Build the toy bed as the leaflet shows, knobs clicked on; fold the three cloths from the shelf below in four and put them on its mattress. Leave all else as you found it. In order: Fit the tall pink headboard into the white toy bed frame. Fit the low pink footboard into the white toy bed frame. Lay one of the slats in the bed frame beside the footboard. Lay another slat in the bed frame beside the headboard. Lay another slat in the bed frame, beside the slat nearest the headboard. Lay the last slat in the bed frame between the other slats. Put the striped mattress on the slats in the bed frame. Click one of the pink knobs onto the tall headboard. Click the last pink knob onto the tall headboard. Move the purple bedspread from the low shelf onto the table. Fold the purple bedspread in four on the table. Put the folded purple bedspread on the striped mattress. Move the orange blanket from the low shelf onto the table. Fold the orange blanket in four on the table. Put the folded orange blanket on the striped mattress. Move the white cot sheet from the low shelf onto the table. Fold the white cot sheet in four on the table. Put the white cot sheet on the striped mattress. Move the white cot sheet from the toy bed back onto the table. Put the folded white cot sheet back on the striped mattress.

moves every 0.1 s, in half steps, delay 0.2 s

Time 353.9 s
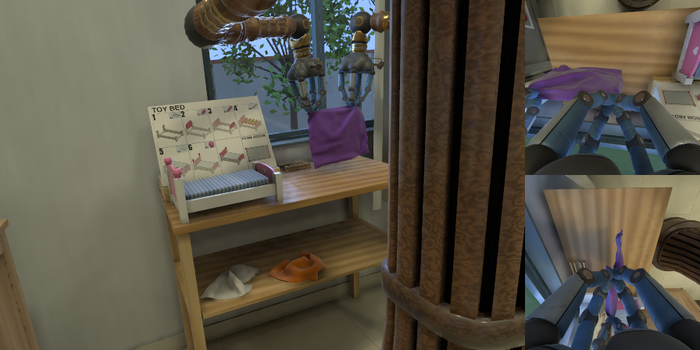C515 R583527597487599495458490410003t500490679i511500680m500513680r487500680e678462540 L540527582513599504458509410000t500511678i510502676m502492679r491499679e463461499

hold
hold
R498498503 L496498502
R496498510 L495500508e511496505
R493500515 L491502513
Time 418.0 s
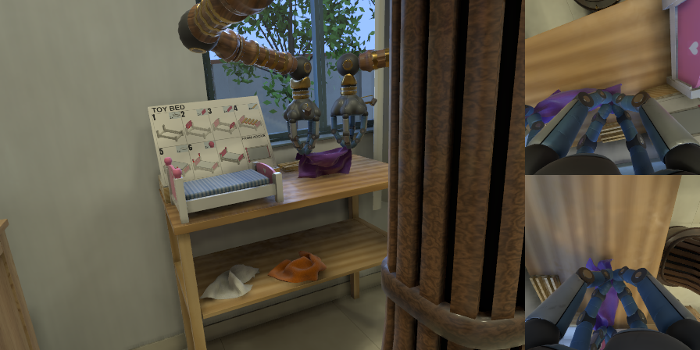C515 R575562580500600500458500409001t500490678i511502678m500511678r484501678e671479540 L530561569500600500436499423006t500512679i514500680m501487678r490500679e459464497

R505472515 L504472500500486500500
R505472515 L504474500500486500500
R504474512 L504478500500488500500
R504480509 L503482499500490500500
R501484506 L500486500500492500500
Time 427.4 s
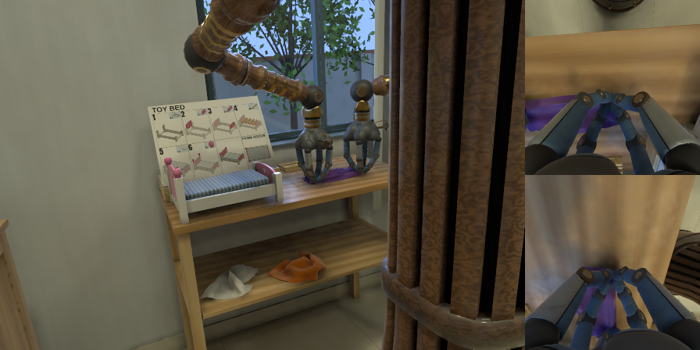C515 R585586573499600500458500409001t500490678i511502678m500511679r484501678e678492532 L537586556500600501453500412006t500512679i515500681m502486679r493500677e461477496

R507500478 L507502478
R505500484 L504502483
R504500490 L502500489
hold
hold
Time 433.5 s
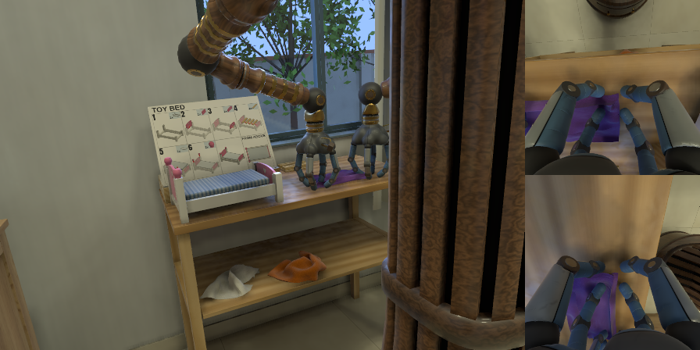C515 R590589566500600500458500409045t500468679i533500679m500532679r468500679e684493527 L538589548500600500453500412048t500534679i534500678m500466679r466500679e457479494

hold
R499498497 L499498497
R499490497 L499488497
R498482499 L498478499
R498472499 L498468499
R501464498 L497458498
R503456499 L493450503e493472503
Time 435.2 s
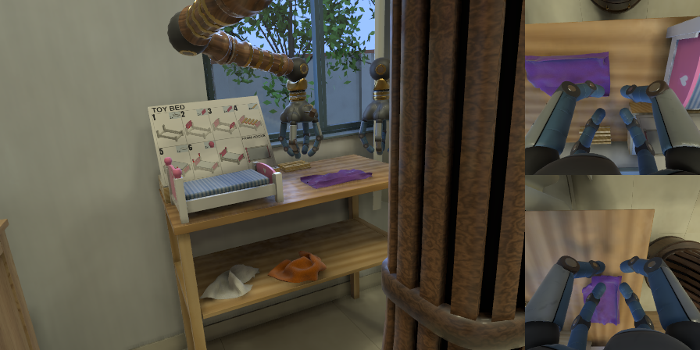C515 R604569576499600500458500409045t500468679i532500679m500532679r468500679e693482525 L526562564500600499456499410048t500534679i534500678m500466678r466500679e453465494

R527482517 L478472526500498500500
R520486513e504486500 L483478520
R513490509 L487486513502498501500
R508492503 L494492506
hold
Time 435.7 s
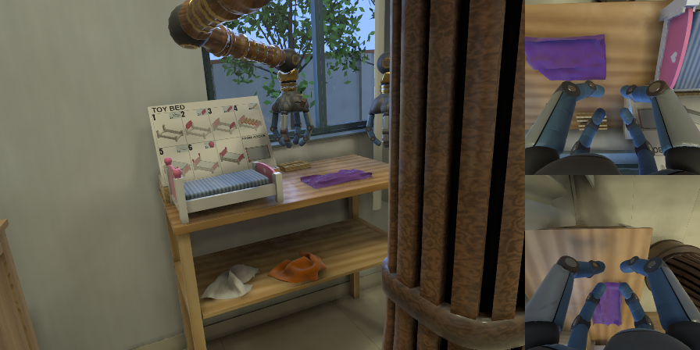C515 R611564582500600500458500409045t500468679i532500679m500532679r468500679e697477523 L520555572500600499457499410048t500534679i534500678m500466678r466500679e454461495

R499498497
hold
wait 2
R494500498500504500500t500501500i497500499m500498499r502500499 L499500497t500499500
R488500500500508500500t500504498i492500497m500493497r507500497 L504504498t500495498i493500497m500506498r507500497
R483502504500512500500t500501500i497500499m500498500r502500500 L507510497t500498500i499500500m500501500r502500500
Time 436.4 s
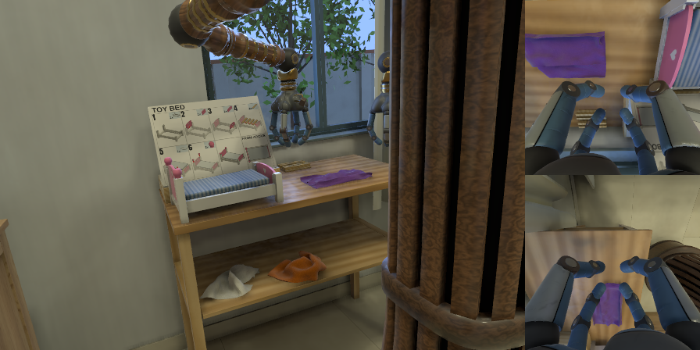C515 R612564582500600500458500409045t500468679i532500679m500532679r468500679e697476523 L520554573500600500457500410048t500534679i534500678m500466678r466500679e454461495

R478504505500514500500t500504499i494500498m500494498r506500498 L508514498t500498499i497500499m500503499r504500499
R471506505500518500500t500507498i490500496m500490496r510500496 L513518499t500492496i488500495m500512495r512500495
R467506507500522500500t500499501i504500501m500503501r497500501 L515520498t500501500i501500500m500499500r499500500e521512511
R467506507500524500500i507500503m500507503r493500503 L515520498t500496499i495500498m500505498r506500498e521508511
R467506507501524498500 L514520497t500504503i506500504m500494504r494500504
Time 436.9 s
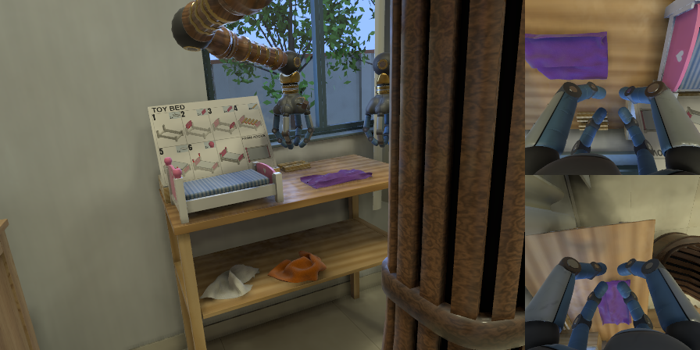C515 R607565584500600500447499415031t500473677i524500676m500524676r476500676e693479526 L522558573500600500458500409037t500528677i527500676m500472676r473500676e456463496

R467506507503524499500 L514520497t500499500i499500500m500501500r502500500
R466506509502524501500 L515520498t500503502i505500503m500496503r495500503
R467506507500522500500 L515520498
R467508507500522500500 L515522498t500502501
R465508506502524501500e467508519 L513522499r498500500
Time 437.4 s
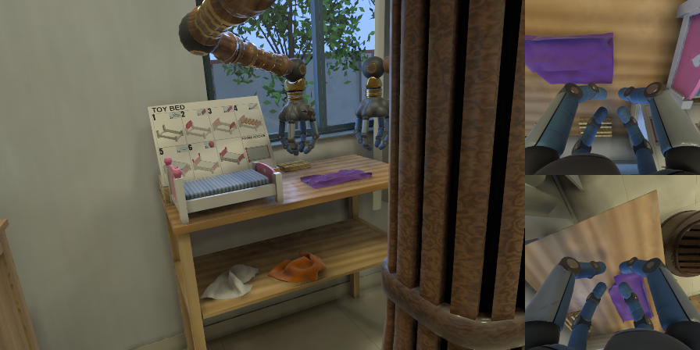C515 R598568587500600500429500430041t500470679i530500679m500530679r469500679e685483531 L526564573500600500457500410037t500529678i528500677m500472677r473500677e460466497

R467506507502524501500e468508517 L513520499
R467504507501522498500 L514520497
R467506507500522500500 L512524496
R466508509502524501500 L507524497
R467510507502522501500 L503524499
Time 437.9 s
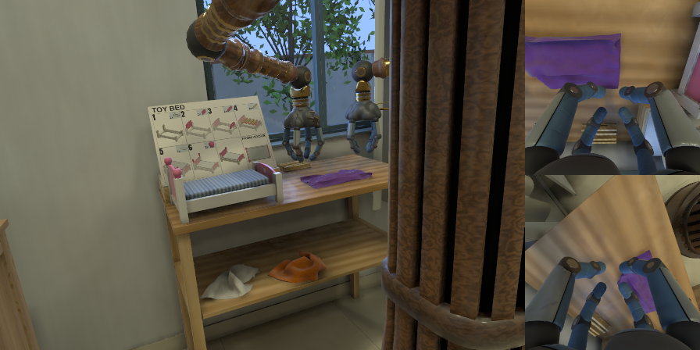C515 R589570590500600500415500447041t500470679i530500679m500531679r469500679e677486535 L530570574500600500457500410041t500530679i531500679m500470679r469500679e464470499

R463514505500520500500 L501524498
R465520503500516500500 L500524496e514514504
R466528502 L499522497
R473530502503502499500 L499516497
R479524499 L499512497
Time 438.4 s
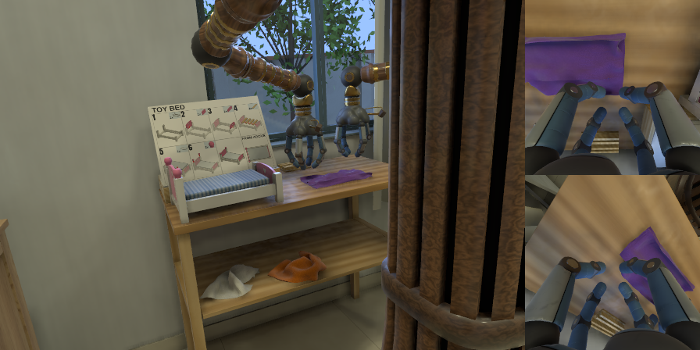C515 R580574592500600499406499465041t500470679i530500679m500531679r469500679e668490538 L532578573500600500457500410041t500530679i531500679m500470679r469500679e466474499

R486518496 L499508497
R492508497
R497500498
hold
hold
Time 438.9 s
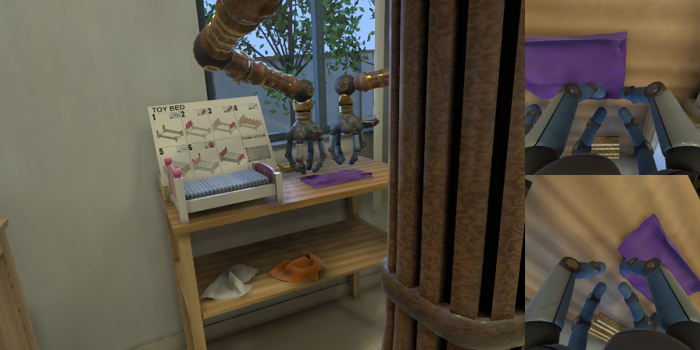C515 R575581592500600500406500466041t500470679i530500679m500531679r469500679e663494539 L532581574500600500457500410041t500530679i531500679m500470679r469500679e467476499

R499500497500498500500 L498500499
R499500497500496500500
R497500498500496500500 L499502497
R497500498500494500500 L498504496
R495502497500492500500e490496505 L497506498
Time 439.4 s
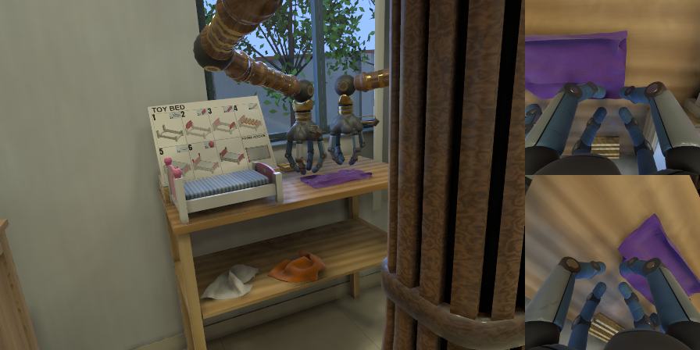C515 R574581592500600500406500465041t500470679i530500679m500531679r469500679e663494539 L532581574500600500457500410041t500530679i531500679m500470679r469500679e467476499

R495504497500490500500e491492506 L497508498
R495504497500488500500e490498505 L499508497
R495504497500488500500 L498508499
R495502497500490500500 L498506499
R495502497500490500500 L497506498
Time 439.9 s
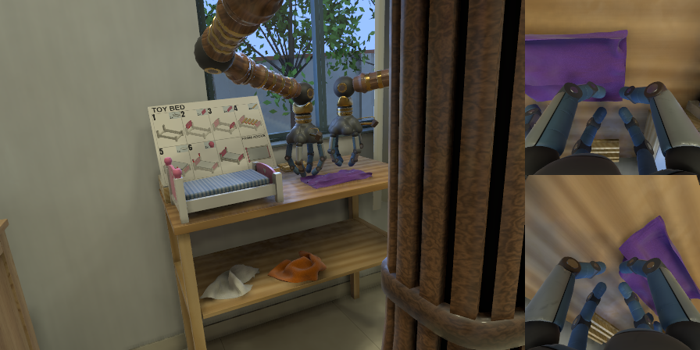C515 R574582592500600500410500457041t500470679i530500679m500531679r469500679e662493540 L531584574500600500457500410041t500530679i531500679m500470679r469500679e467478499

R493504496500490500500 L498508496
R493504496500490500500 L499508497
R495506497502490501500 L499508497
R498508496502490501500 L499506497
R499510497 L499506497
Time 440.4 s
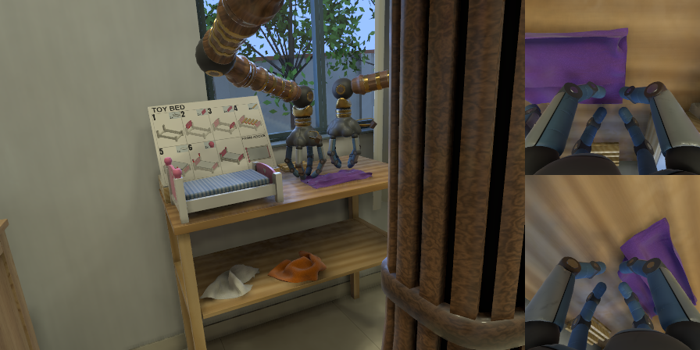C515 R572584592500600500415500447041t500470679i530500679m500531679r469500679e661493540 L531587574500600500457500410041t500530679i531500679m500470679r469500679e468479499

R499512497 L499504497
R499512497 L499504497
R498508499
R498502499
R499500497
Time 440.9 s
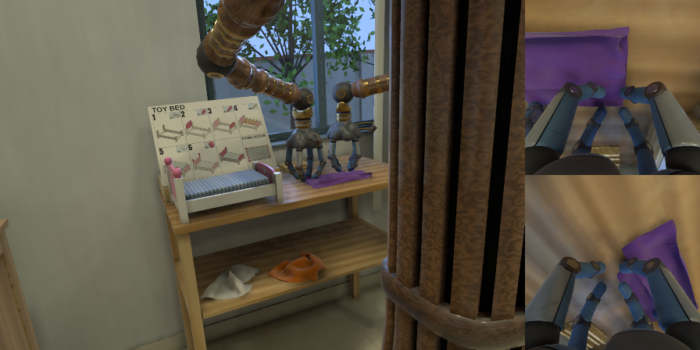C515 R572588592499600500417499445041t500470679i530500679m500531679r469500679e660495540 L531588574500600500457500410041t500530679i531500679m500470679r469500679e468481499

hold
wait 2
R499500497 L498502499
R499502497 L498504499
R499504497 L499504497
R498504499
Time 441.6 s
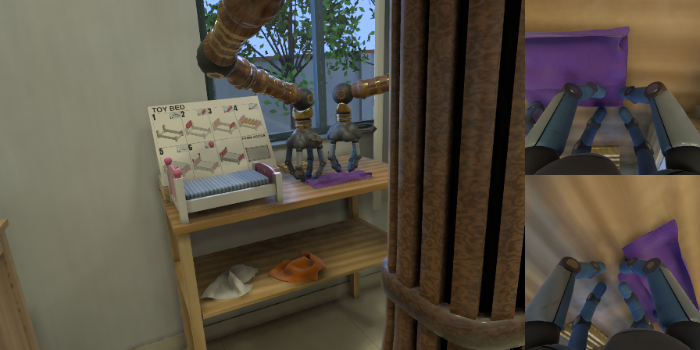C515 R572588592499600500417499445041t500470679i530500679m500531679r469500679e660495539 L531589574500600500457500410041t500530679i531500679m500470679r469500679e469481499

R498504499
hold
Ri502500501 Lt500501501
Li501499500
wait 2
Rt500505500i497500501m500496500r504500500 Lt500496500i496500500m500505500r505500500
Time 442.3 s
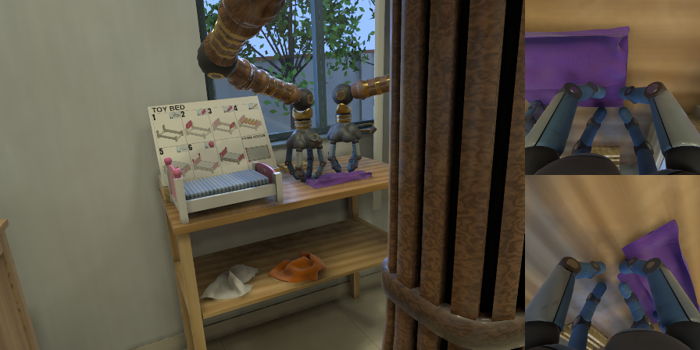C515 R572589592499600500417499445041t500470679i530500678m500531679r469500679e660496539 L531589574500600500457500410041t500530679i531500678m500470679r469500679e469481499

R497504498 L501504498
R495504497t500505500i496500501m500495500r505500500 Lt500495500i496500500m500506500r505500500
R495504497t500505500i496500501m500495500r505500500 L504502498t500496500i496500500m500506500r505500500
R495502497t500505500i496501501m500495500r505500500 Lt500496501i496500501m500505500r505500500
R495502497t500505500i496501501m500495500r505500500 L504502498t500496501i496500501m501506500r505500500
R495504497t500505500i496501501m500495500r505500500 Lt500496500i495500500m501506500r505500500
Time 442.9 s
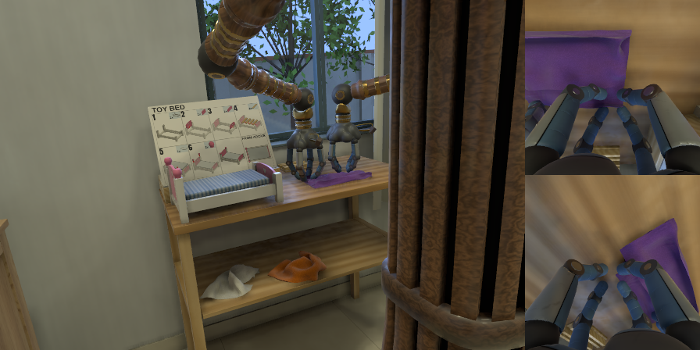C515 R571589592499600500417499445031t500475679i525499678m500526679r474500679e659496540 L531589574500600500458500409030t500525678i527500678m500475679r474500679e469481499

R493504496t500505500i496501501m500495500r505500500 L503504499t500495500i494500500m500506500r505500500
Rt500505500i496501501m500495500r505500500 L503504499t500495500i494500500m500506500r506500500
R495504497t500505500i496501501m500495500r506500500 L504502498t500495500i495500500m500506499r506500499
R493504496t500505500i496501501m500494500r506500500 Lt500495500i494500500m500506499r506500499
Rt500505500i496501501m500494500r506500500 L501504498t500495500i494499500m500506500r506500500
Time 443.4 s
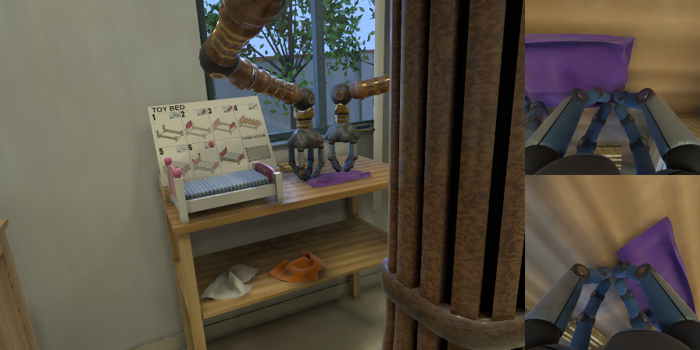C515 R570589591499600500417499445015t500484679i516499678m500519679r482500679e659496540 L532589574500600500457500410013t500516679i519500679m500484680r482500679e470481499

R495504497t500506499i495501500m500494499r506500499 L501504498t500495500i494499500m500506500
R493504496t500507499i494501500m500493499r507500499 L501504498t500499499i499499499m501508500r507501499
R493506496t500508499i493501500m500493499r508500500 L501506498m501509500r509501500
R493506496t500509499i492501501m500492500r509500500 L503506499t500493497i491498496m501509495r509501495
Rt500510498i495501499m500490499r511500498 Lt500485492i479498489m501518486r520500486
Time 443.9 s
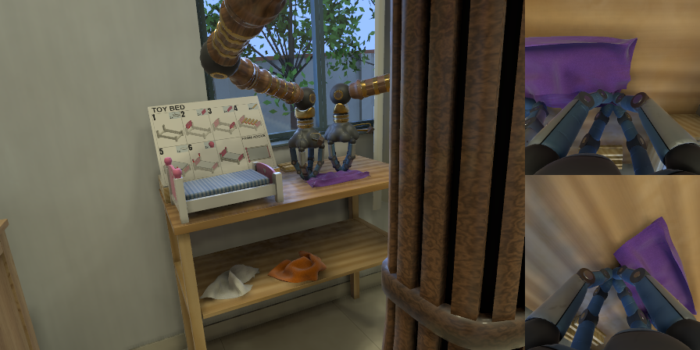C515 R569588591499600500417500445004t500489681i511499680m500513680r488500680e658496540 L533588575500600500457500410003t500513680i514502680m499490681r486499681e471481499

R494508494i493501497m500489498r510500497 L500506496t500478487i468498480m500529476r530499477
Rt500516493i484501493m500485491r517500492 Lt500478486i468498478m501532475r533501476
R497508493t500524488i473501486m500474483r529500484
Rt500532482i462501476m500464475r539501475
R499506494t500531482i461500475m500462474r540500474 L499504497
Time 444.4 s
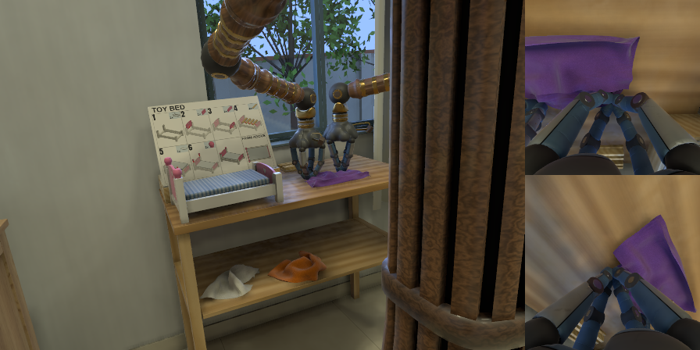C515 R568588591500600500417500445002t500489684i510499683m500510684r489499684e658495540 L534588575500600500457500410000t500509678i512502679m499490680r488498680e471482499

hold
hold
Rt500531482
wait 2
R498502496 L498500496
R498498496 L498496496
R498492496 L499490497
